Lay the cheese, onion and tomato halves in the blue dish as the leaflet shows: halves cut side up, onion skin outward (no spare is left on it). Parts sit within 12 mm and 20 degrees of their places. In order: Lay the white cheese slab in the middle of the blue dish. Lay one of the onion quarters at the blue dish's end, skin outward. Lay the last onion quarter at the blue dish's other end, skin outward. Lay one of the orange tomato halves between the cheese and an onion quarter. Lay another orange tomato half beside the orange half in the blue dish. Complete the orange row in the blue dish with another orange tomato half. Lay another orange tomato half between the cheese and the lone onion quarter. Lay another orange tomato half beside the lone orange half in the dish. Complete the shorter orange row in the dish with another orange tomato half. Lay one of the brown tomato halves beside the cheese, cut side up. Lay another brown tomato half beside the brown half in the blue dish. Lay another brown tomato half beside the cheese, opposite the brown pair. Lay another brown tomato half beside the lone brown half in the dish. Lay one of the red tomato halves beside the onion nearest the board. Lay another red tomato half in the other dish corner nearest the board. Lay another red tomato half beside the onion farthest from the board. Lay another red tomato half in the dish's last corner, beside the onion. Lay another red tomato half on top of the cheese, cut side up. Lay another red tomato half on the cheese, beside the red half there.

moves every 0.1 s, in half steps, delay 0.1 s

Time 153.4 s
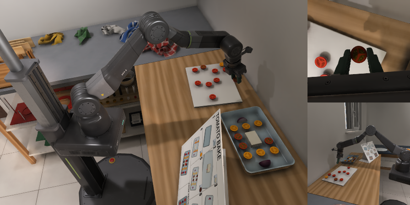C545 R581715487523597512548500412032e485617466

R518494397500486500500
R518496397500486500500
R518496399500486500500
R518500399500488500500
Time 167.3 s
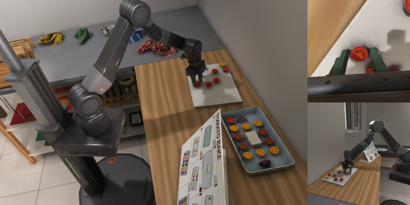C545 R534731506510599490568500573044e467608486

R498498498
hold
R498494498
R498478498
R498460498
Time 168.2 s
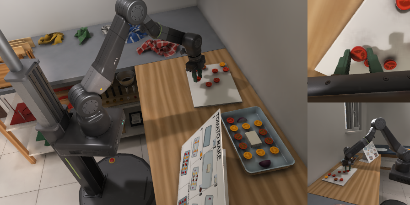C545 R534722506511599491568500573032e463603484

hold
R516490475
R537480451
R553476433500502500500
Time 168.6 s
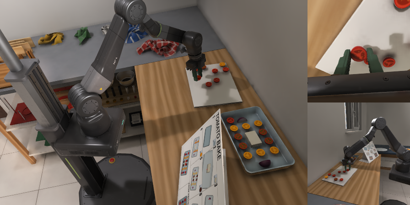C545 R535720504511599490568500573032e464603482

R564478426500504500500
R568482418500504500500
R568484416500504500500
R568486416
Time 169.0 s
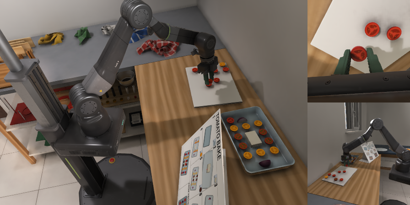C545 R549716488510599490570500572032e470604474

R569490414500504498500
R569494414
R571496414500504500500
R570500416
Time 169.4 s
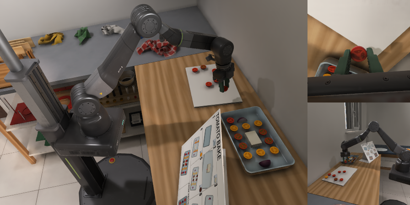C545 R563714472510599491572500570032e479610465

R568506416498502500500
R566512416498504498500
R566518418500504498500
R557534429
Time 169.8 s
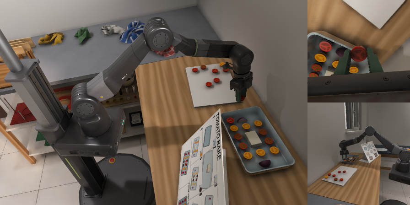C545 R580715452509599490573500568032e490621456

R543550446
R525556468
R512554485
R502542496
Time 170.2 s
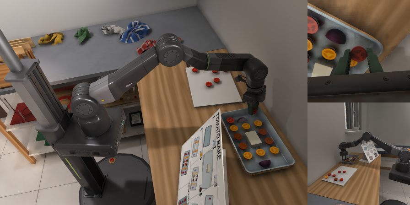C545 R591726439509599490574500567032e499635450

R498530500500502500508
R496516500
hold
hold
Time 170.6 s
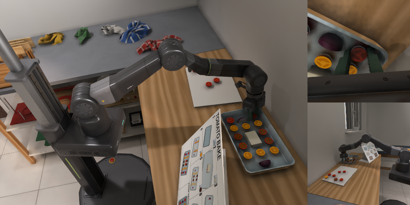C545 R591733439509599490574500567032e500639450

hold
hold
hold
hold
hold
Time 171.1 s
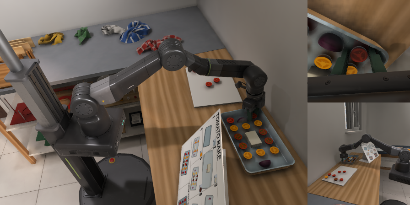C545 R591733439509599490574500567040e500639450

R498468500
R493438505500500500504
R480424524498496498500
R463428547496492498500
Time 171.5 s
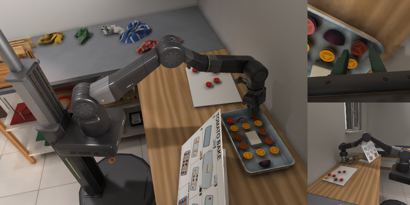C545 R590725440509599490574500567040e499635450

R451446570494486495500
R442468581493482493500
R439482586493480491500
R437488586493480491500
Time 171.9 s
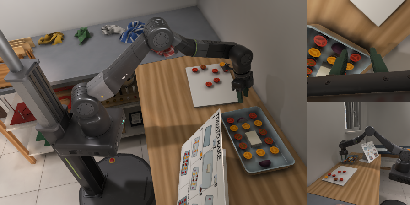C545 R581715454514598487568500574044e489619458

R437494586493480491500
R437498588493478489500
R437500588495478489500
R439502587495480489500
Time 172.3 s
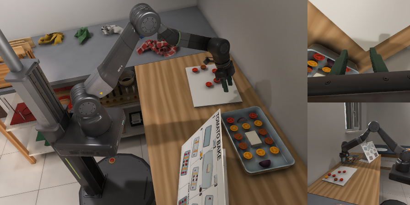C545 R566714476525596484553500585044e477609468

R439508585495480491500
R442514581497482492500
R451520570499488494500
R459528554498494496500
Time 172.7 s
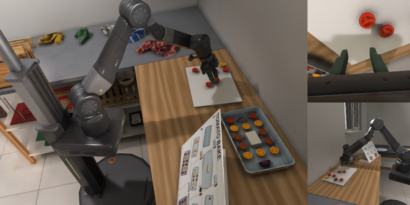C545 R554716494533593485541500591044e468604478

R472534535
R484534519
R493522505
hold
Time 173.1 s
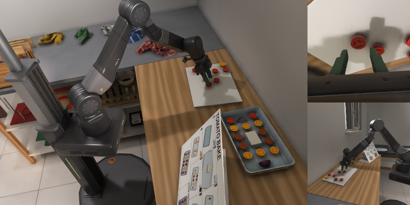C545 R549724501535593485540500592044e466606484

R498498498502498500500
hold
R498498498500500500500
hold
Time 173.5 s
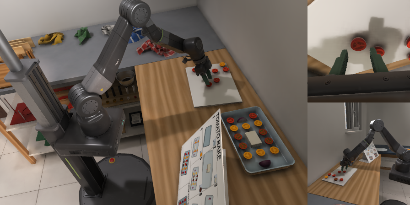C545 R549724501535593486539500592044e467607484

R498500500500498500500
R498510498500490500500
R498522498500484500500
R498526498500488500500
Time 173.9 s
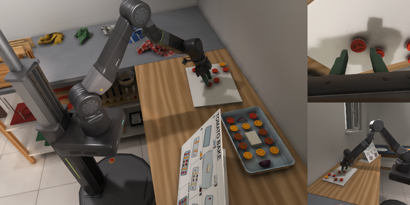C545 R549725501535593486536500593044e467607484

R498522498
R498514498
hold
hold
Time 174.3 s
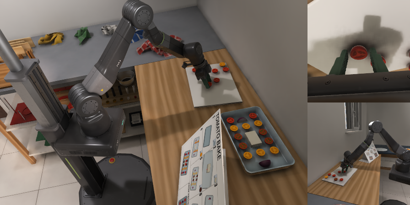C545 R549731501536593488531500595044e469610485

R498496498500500500486
hold
hold
hold
R496496500
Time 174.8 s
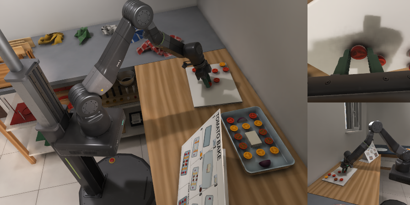C545 R549730501535593488531500595033e469610485

R496478500
R498458498
R498452498
R498456498
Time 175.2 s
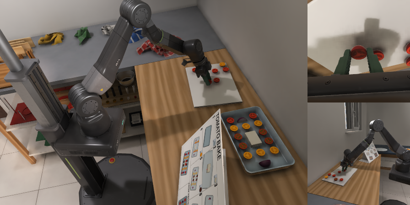C545 R549725501536593488531500595032e467607484

R498474500
hold
hold
hold
R509490473
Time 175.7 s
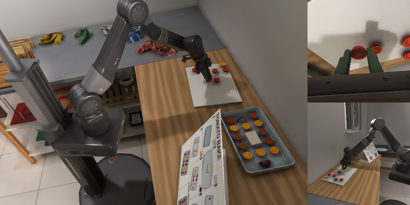C545 R549720501535593488531500595032e465604482

R522480444500502500500
R532478421500506500500
R535478409500510500500
R538482403500512500500
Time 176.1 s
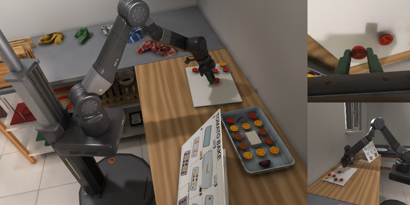C545 R553718491535593487533501594032e467603477

R540484401500514500500
R540488399500514500500
R540490397500514498500
R540492399500514498500
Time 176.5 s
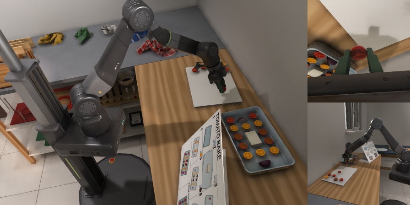C545 R562714470533593484542500591032e472603466

R540492399500514500500
R540494399498514500500
R540496399498514500500
R540496399500514498500
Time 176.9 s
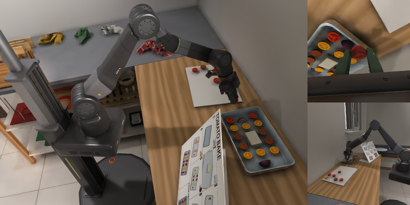C545 R572713447532593481551500586032e478605456

R540496399500514498500
R540498399500514500500
R540500399500514500500
R540502399498514498500
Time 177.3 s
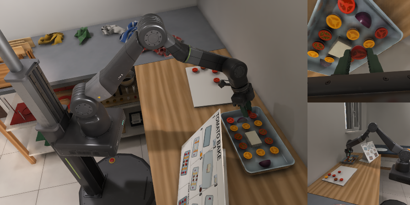C545 R581713425529593478560500580032e485611446

R538502399498514498500
R540504401500514500500
R540506401500514500500
R540512403500512500500
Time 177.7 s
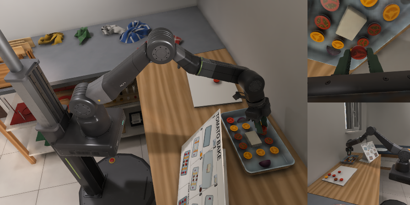C545 R590714403527593475569500573032e492621436

R537518405498510498500
R532532419498506498500
R524544436500504500500
R514552463
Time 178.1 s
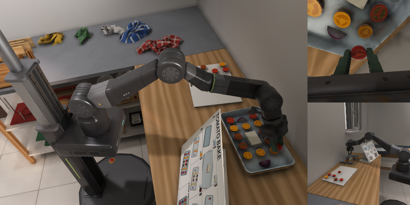C545 R599719383525593472574500568032e500637425

R506552482
R500540496498500498500
R498528500498500498509
R498514502
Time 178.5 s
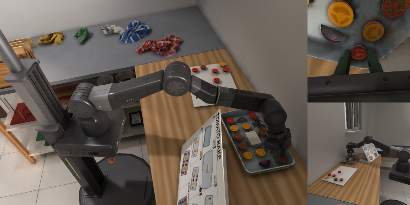C545 R601730378525593472574500567032e503647422

hold
R498500502
hold
R498498502
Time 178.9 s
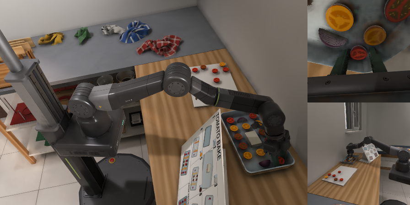C545 R601732378525593472574500567041e503648422

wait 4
R498498502
R498498504
hold
hold
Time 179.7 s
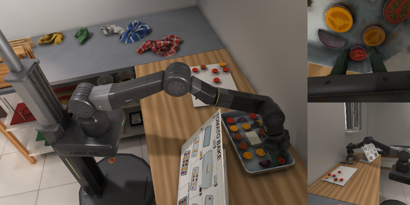C545 R601732378525593472574500567041e503648423

hold
R498470500
R495440506500500500504
R487426533500502500500
R478432562500504500500
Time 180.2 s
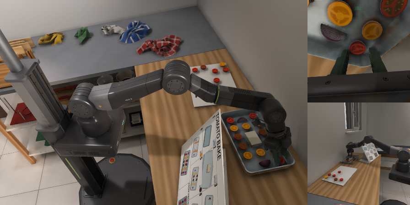C545 R601728378525593472574500567041e502644423

R474450584500510498500
R469470595498516500500
R466484601498518500500
R466490603498520500500
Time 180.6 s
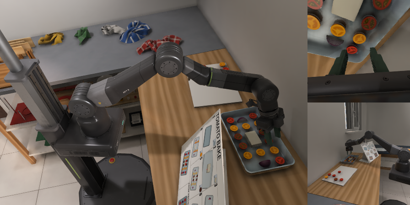C545 R596715395524592470579500561045e497630433

R464492603498522500500
R466494603500522500500
R466494601500520500500
R464494601498520500500
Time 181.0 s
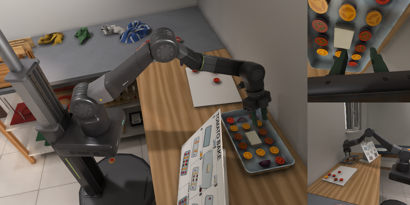C545 R588714418519592465588500548045e493623446

R464496601498520500500
R466496601500520500500
R466498601500522500500
R466500603498522500500
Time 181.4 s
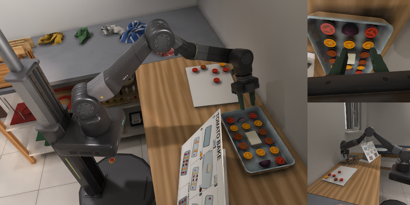C545 R581713441514591462594500534045e489621459

R464502603498520500500
R464500601498520500500
R464500599500520500500
R464504601500520500500
